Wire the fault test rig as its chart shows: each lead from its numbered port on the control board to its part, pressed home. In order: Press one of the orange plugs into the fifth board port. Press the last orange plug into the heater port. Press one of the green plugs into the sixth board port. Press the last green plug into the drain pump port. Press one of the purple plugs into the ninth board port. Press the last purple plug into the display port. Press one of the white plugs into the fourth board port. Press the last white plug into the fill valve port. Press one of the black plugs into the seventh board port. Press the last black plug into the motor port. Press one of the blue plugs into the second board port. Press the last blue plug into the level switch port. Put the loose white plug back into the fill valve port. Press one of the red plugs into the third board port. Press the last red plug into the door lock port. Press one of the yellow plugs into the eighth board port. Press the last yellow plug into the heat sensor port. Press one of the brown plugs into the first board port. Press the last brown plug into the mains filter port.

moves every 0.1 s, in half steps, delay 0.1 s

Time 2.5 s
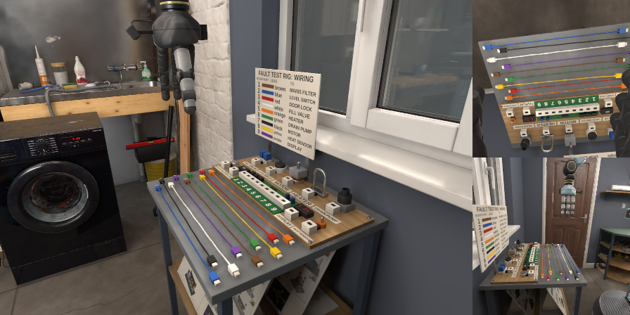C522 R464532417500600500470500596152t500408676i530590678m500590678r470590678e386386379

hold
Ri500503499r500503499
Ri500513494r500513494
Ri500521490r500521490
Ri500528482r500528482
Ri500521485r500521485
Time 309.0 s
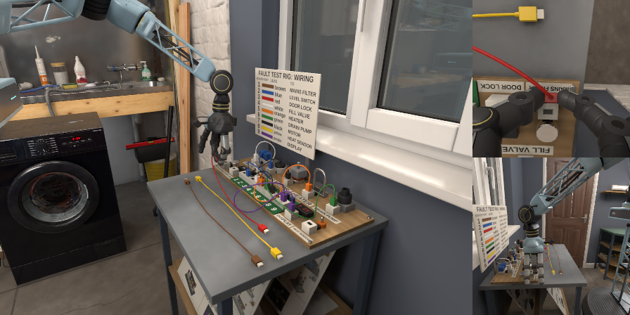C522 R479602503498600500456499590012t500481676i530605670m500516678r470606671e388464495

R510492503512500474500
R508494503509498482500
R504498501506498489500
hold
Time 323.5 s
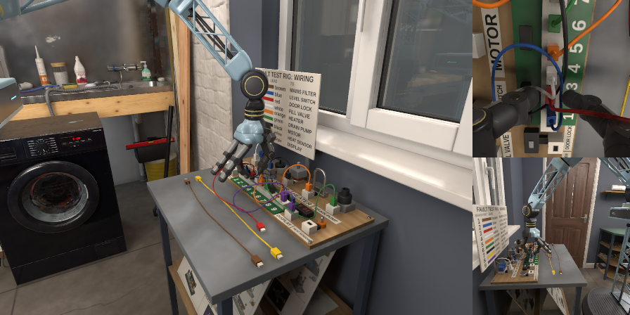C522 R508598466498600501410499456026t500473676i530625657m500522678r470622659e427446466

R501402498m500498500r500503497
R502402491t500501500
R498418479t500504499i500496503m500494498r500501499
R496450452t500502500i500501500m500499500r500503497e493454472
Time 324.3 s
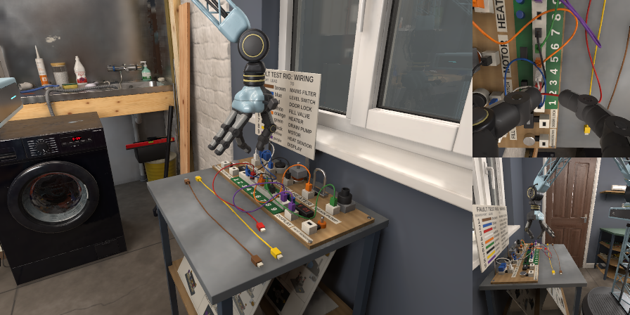C522 R507575448499600500410499456017t500477676i530622659m500517677r470620662e424427456

R490522390m500504501r500505496
R489536397498502499500r500504496
R491552408i500501499r500502498
R494574428
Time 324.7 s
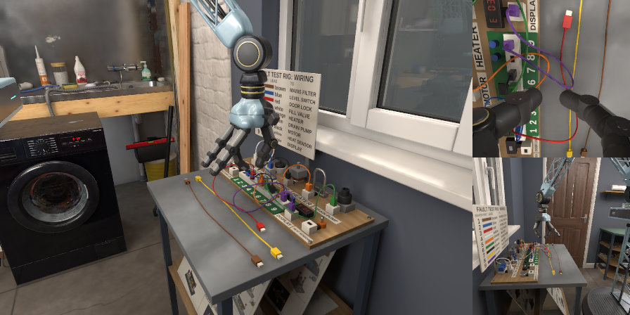C522 R504582426500600500409500458020t500477676i530624658m500520678r470624658e432427447

R496586445500502500500
R496576465i500502498
R497554478i500502498
R498528489
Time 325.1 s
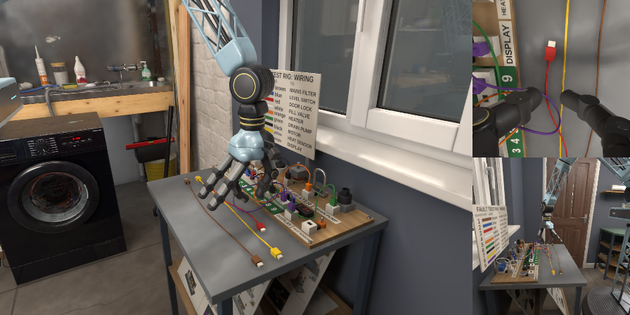C522 R504598416500600500409500458020t500477676i530623659m500521678r470625657e442435442

hold
Ri500503497
hold
R501502498500502500500
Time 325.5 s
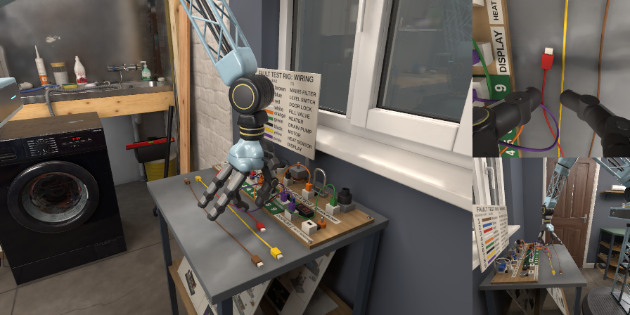C522 R504600415500600500409500458020t500477676i530623659m500521678r470625657e443436441

R512516487500510500500
R521530476500516500500
R520538473500516500500
R516538482498512499500
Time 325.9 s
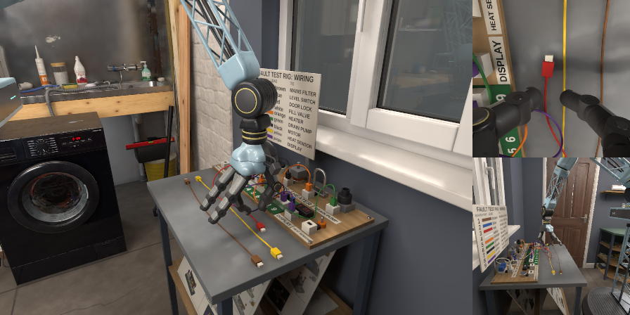C522 R506604411500600500406500466020t500477676i530623659m500521678r470625657e447442440

R507536490
R504532498e517520488
R501520498e511510488
R498506499e504502495
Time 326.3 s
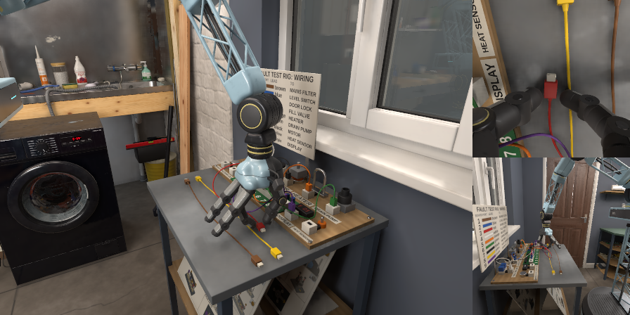C522 R508611410500600500405500469019t500478675i530623659m500521678r470625657e450446439

R497504500
Rt500501500i500502498m500499500
Rt500504500m500496500
hold
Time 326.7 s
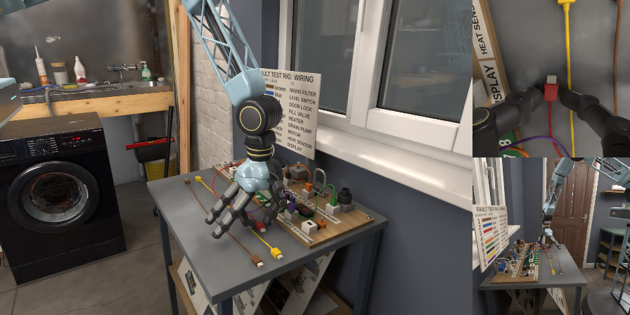C522 R508611410501600500405501469019t500478675i530622659m500520678r470625657e450446439

Rm500496500
Rt500504500m500496500
Rm500495500
Rt500500501m500499500
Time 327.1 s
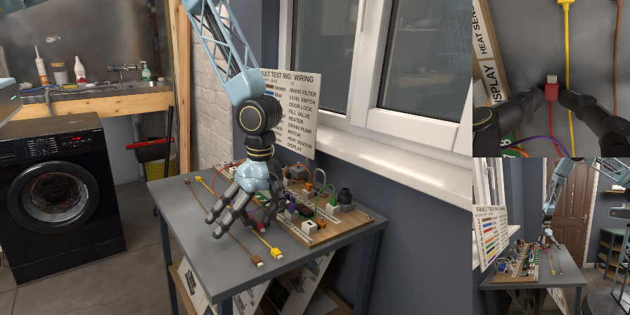C522 R508611409500600500405500469013t500481676i530621660m500517678r470625657e450446439

Rt500503499i500501499m500494498r500496503
Rt500504499i500498502m500493498r500493506
Ri500496504r500493506
Ri500495504r500492506
Rr500492506
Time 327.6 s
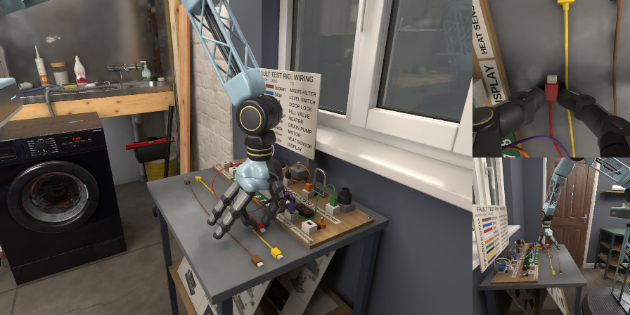C522 R508611410501600500405500469012t500481676i530617664m500517678r470617663e450446439

Ri500497502r500492506
R499500502r500492505
R500482500
R500458500
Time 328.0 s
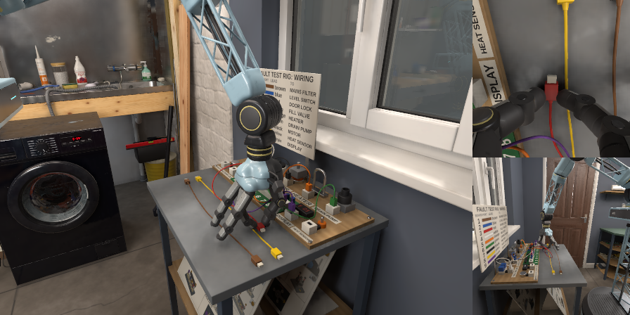C522 R508610410500600500405500469012t500481676i530610669m500516678r470607670e449445439

R505434496500504500500r500498501
R512426494500510500500
R528442486500520500500
R542466481502528501500
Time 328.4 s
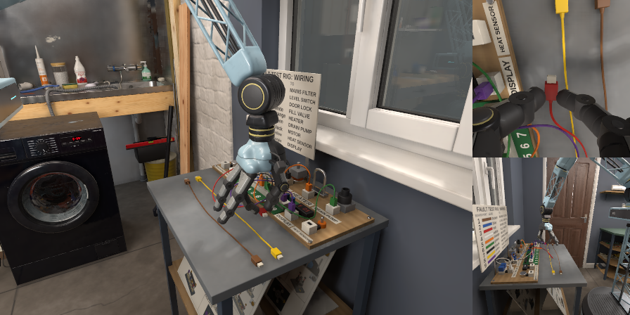C522 R511596408501600500403501476012t500481676i530610669m500516678r470606670e444438440

R551488475500532503500
R555498473500534500500
R554502475498536499500
R554502475500536500500
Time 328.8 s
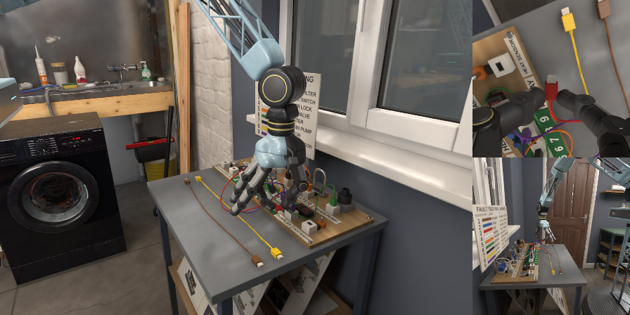C522 R520595404500600500400500498012t500481676i530610669m500516678r470606671e447443440

R558506473500534500500
R562510471500532497500
R554516475500520497500
R543516479501508498500
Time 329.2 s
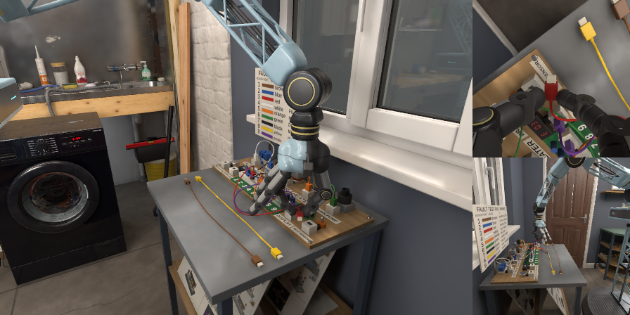C522 R533596398500600500402500522012t500481676i530610669m500516678r470606671e452452439

R524510488
hold
hold
hold
